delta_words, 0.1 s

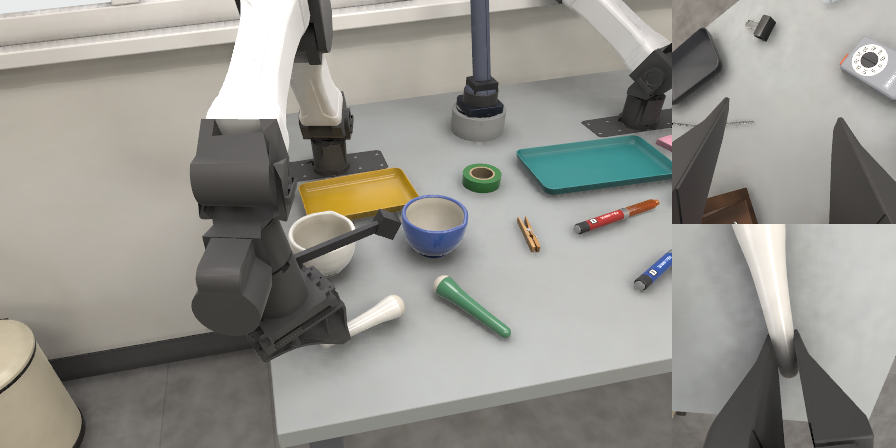R -24 463 406, 21 98 0, 52 -11 -85, 15. L 597 362 689, 11 65 -75, -78 53 35, 75. Camera 1289, -4 60 80, 100 6 0

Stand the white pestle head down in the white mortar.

R left 3 up 30 away 9 tipnear 4 ccw 3 tipleft 4 close 10
